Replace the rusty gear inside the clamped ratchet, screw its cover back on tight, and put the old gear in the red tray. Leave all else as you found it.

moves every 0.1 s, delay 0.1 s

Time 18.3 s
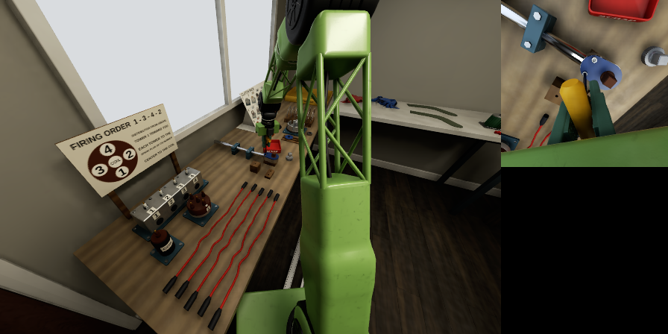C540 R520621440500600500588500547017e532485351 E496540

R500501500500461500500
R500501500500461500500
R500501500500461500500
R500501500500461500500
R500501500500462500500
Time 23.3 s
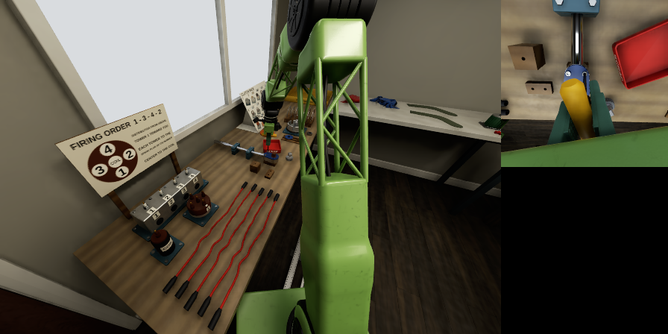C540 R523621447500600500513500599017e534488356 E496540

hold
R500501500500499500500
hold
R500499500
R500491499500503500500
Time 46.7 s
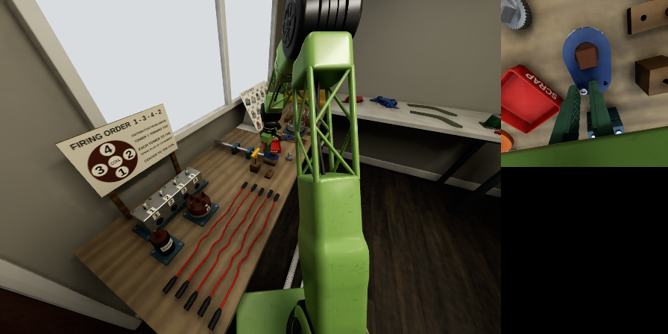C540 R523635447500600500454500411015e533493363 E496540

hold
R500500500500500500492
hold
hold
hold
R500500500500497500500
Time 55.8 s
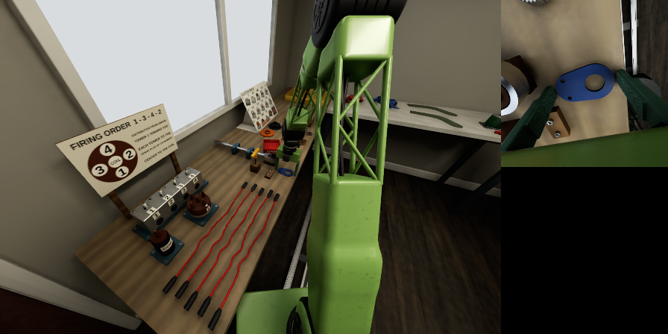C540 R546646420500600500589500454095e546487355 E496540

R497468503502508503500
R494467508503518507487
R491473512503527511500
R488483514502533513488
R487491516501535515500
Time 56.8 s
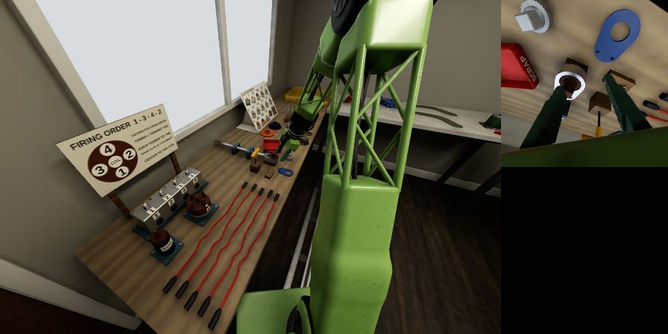C540 R537628431468593516510520403053e551481346 E496540

R487501515492531520500
R487506515491528519497
R490512511494518513500
R493517506
R496512503500501501500
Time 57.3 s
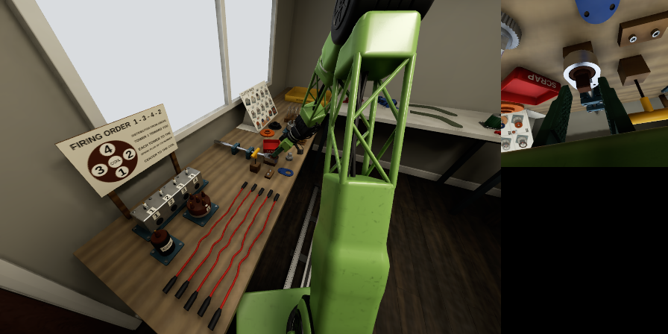C540 R530630439450583526454500411040e554486353 E496540

hold
hold
hold
R500500500500500500471
hold
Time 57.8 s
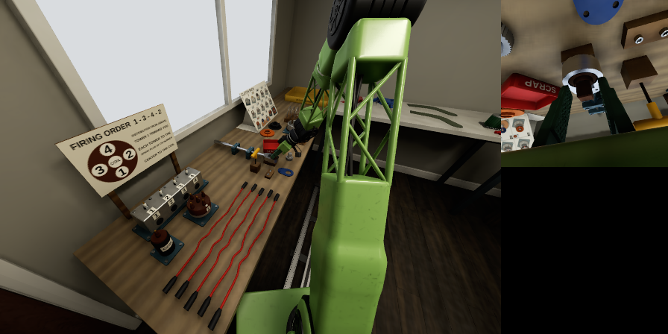C540 R529633440449582526454500411040e554488356 E496540

hold
hold
hold
hold
R500499500
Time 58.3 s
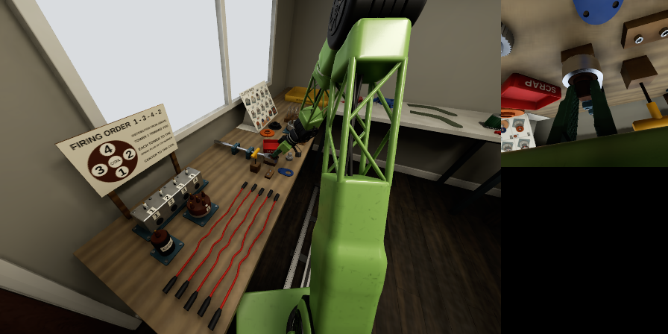C540 R529633440449582526454500411019e554488356 E496540

R500493500
R500486500
R500480500
R500479505
R501487522
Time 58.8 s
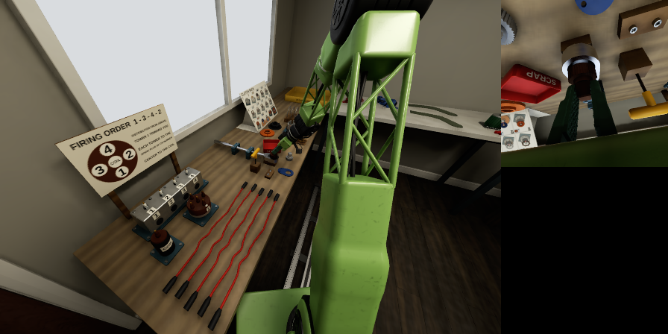C540 R529627440449582526454500411019e554485352 E496540

R503498542
R503505554
R503505556
R503507555
R503508552
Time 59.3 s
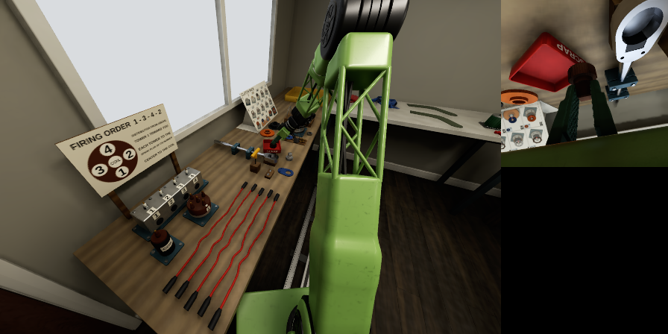C540 R531627465449582526454499411019e555493364 E496540

R502507539
R501507525
R500504512
hold
hold
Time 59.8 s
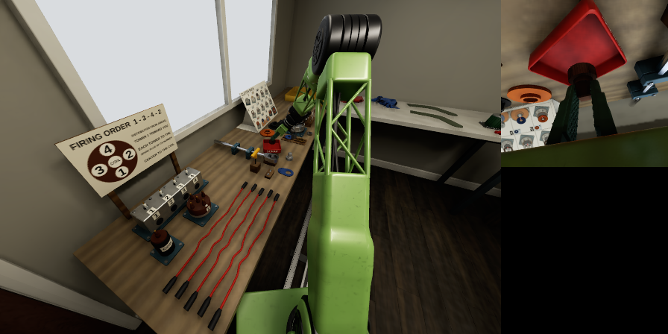C540 R531631480449582526454500411019e555504376 E496540

hold
R500510500
R500520500
R500522500
R500516499
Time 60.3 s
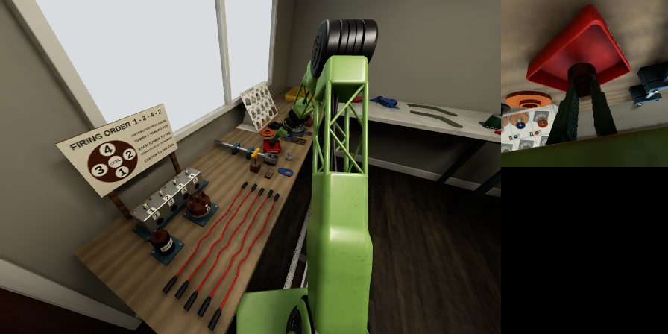C540 R531637480449582526454500411019e556506378 E496540

R501508500
R500503500500500500521
hold
hold
hold
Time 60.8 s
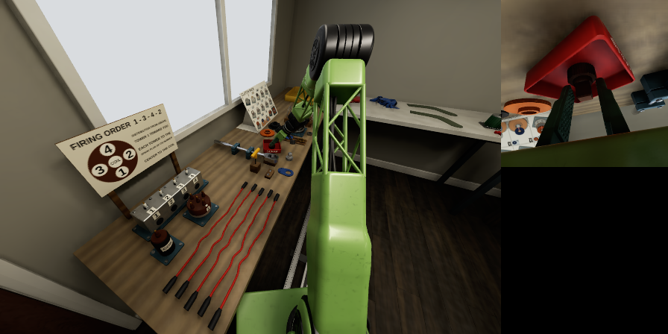C540 R531640480449582526454500411039e556508381 E496540

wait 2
R504490498
R508481494500502500500
R515482483498512498500
R520490472496522496500
R523494466497528496500
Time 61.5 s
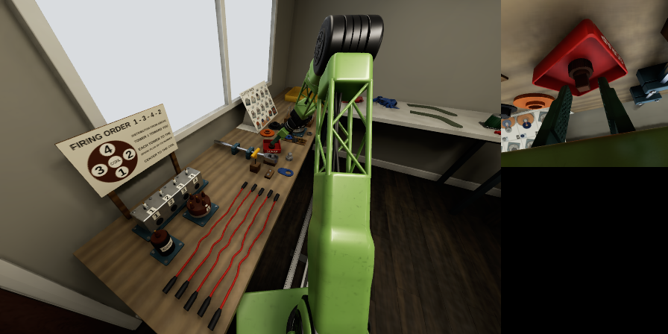C540 R535634477452583529447499415040e556502374 E496540

R524497465498530497500
R524499466499529498500
R523498468501527499500
R517499475501521499500
R511500484501513499500
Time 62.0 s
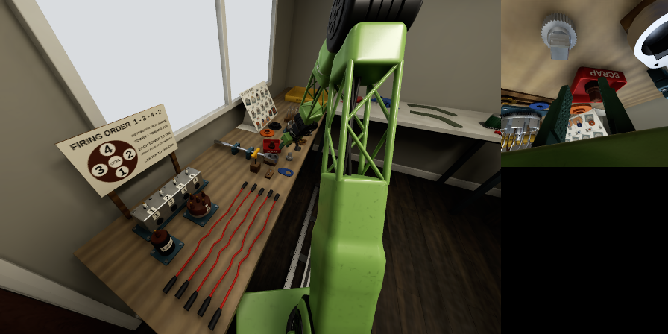C540 R548632458476585547411500455040e555488356 E496540

R507501490501509500500
R507499490501509501500
R507499489501509500500
R507500489501508500500
R506500490501508500500
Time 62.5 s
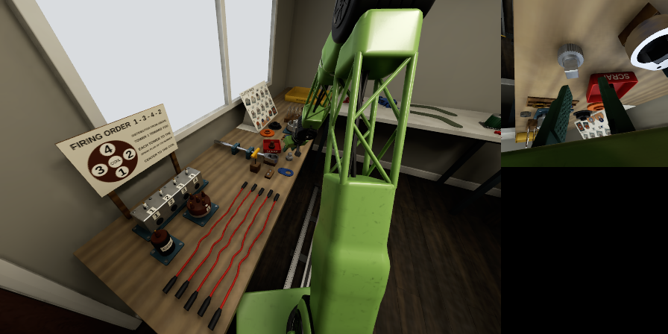C540 R553632451487584553403501475040e554484351 E496540

R506501492502508501500
R505502493502507501500
R506502493501506501500
R505502494501506500500
R503502496501504500500
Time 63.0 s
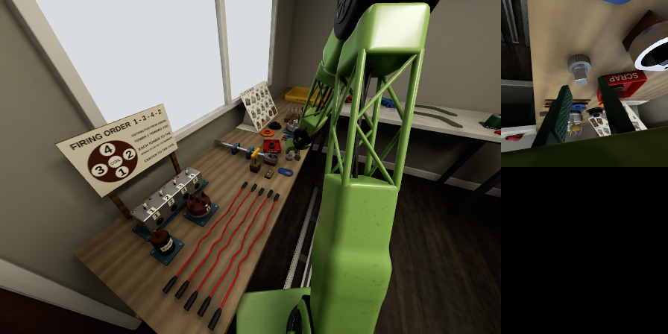C540 R556632446493582556401500488040e554483348 E496540

hold
hold
hold
R500508506
R500516512
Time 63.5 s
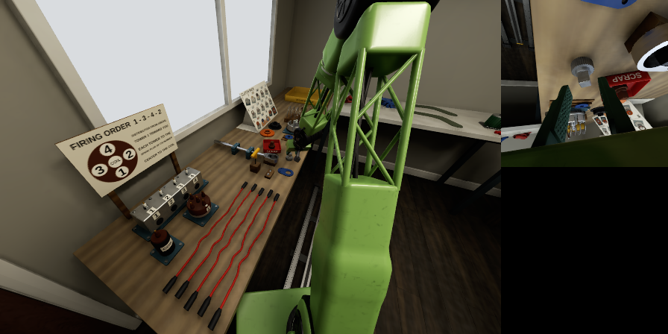C540 R557633446495582557400500492040e554483348 E496540

R499520515
R499516511
R500509507
R500503502
hold
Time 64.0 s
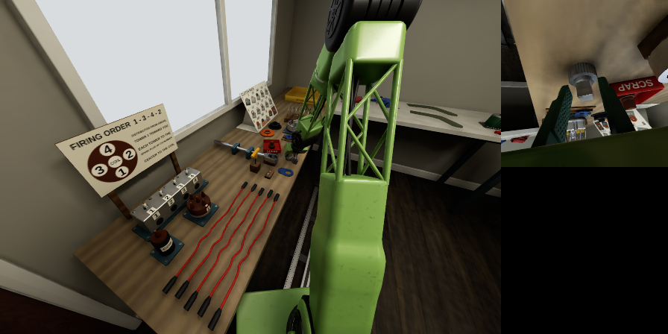C540 R556641451495582557400500492040e554489357 E496540

hold
hold
R500500500500500500471
hold
hold
hold
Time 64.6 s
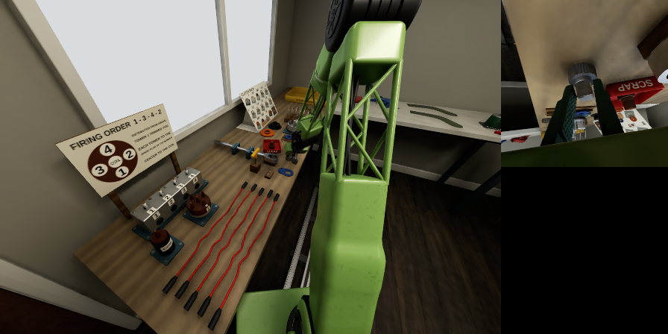C540 R556641451495582557400500492020e554489357 E496540

hold
hold
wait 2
R497491499500498500500
R495483498499496499500
R494481497499494499500
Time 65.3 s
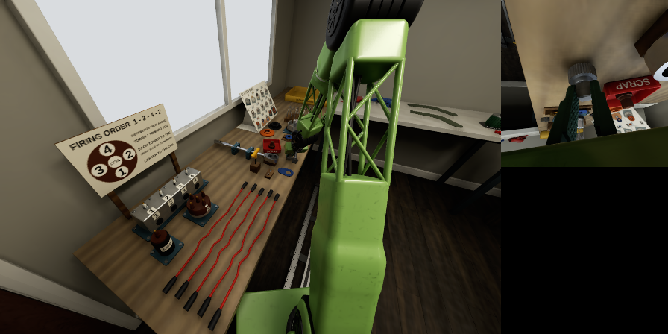C540 R555638451494582557401500490019e554488356 E496540

R492487498499493500500
R491491496499492500500
R490492495499491500500
R490493496499491500500
R490493496499491500500
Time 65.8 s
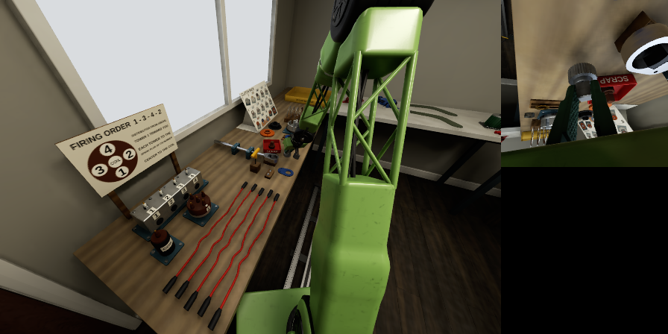C540 R551632449487583553403500475019e553484350 E496540

R490493496499491499500
R487491495499488499500
R480487492499482500500
R474484489500477501500
R470484487501473502500
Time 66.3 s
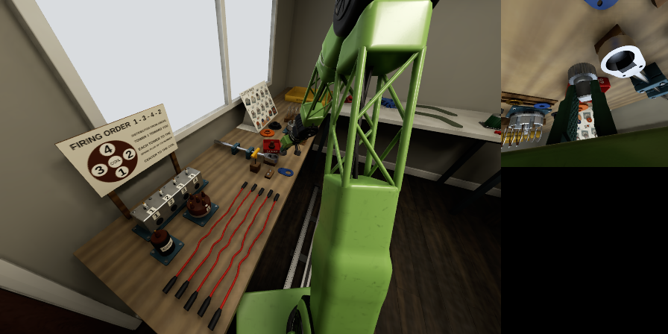C540 R542627446474585547413501451019e552482347 E496540

R468486486502471503500
R475497489502477503500
R485511494502486502500
R493513498501493501500
hold
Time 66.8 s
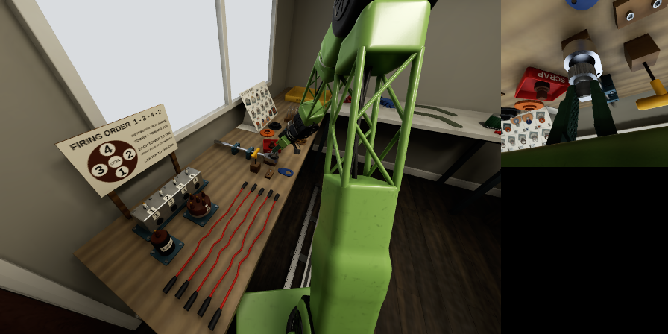C540 R530627440455582535438500421019e552482347 E496540

hold
hold
R500504500
R500509500
R500510500
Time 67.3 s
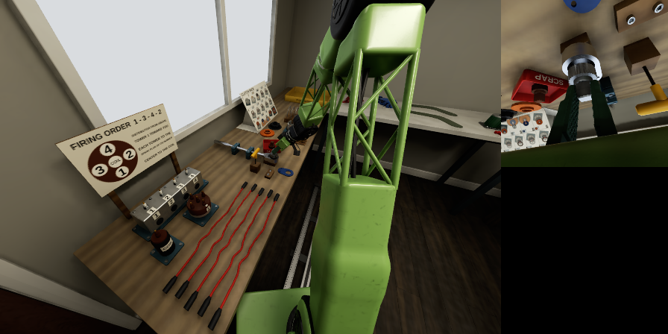C540 R529628440455582535439500421019e552483349 E496540

R500508500
R500509500
R500510500
hold
hold
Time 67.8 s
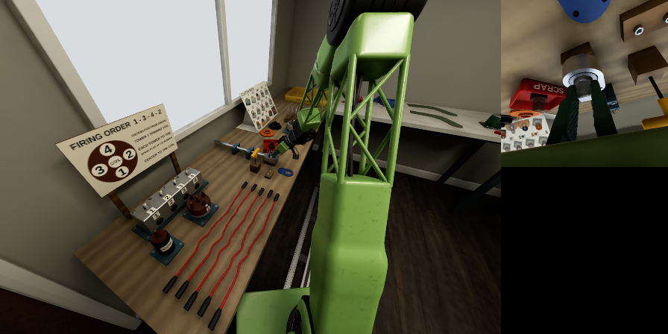C540 R529633440455582535439500421019e553486353 E496540

R500500500
hold
R500501500500500500521
hold
hold
hold
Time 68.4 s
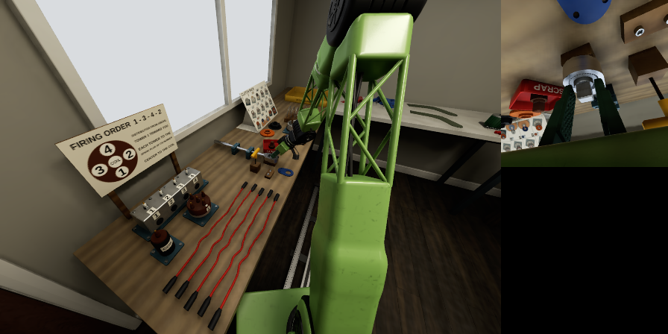C540 R529634440455582535439500421036e553486353 E496540

R500498499
R502489498501499500500
R506481495501497498509
R509480490503487491500
R511484487505477484517
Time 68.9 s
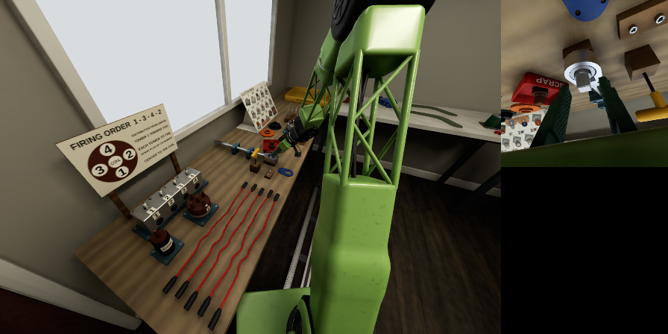C540 R531628438456583534443503418047e553484349 E496540

R512490486506471481500
R511495487506469480512
R510497487504468481500
R510498486503467482512
R512499487502466482500
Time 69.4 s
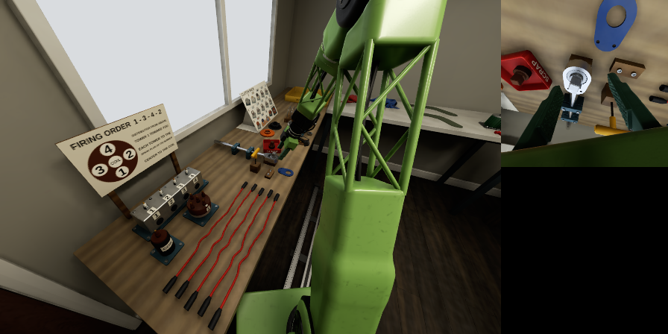C540 R537624431471593522502523403070e551479341 E496540

R511498487500465483512
R510500487498465485500
R511503487497465486512
R511509486496465487500
R510515487496467488506
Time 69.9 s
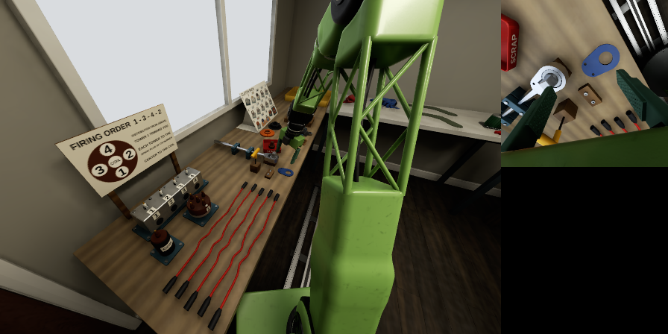C540 R543624424490599507568512428097e548478339 E496540

R507526491496475492500
R504534494497485495500
R503533498498493497500
R501524499
R500513499
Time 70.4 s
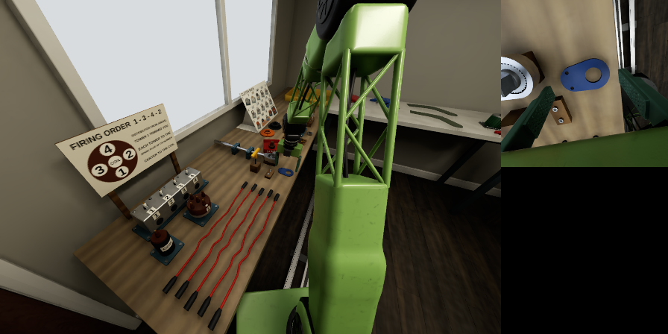C540 R546639420500600500589500455100e546483349 E496540

hold
hold
hold
R500505500500500500495
R500509500
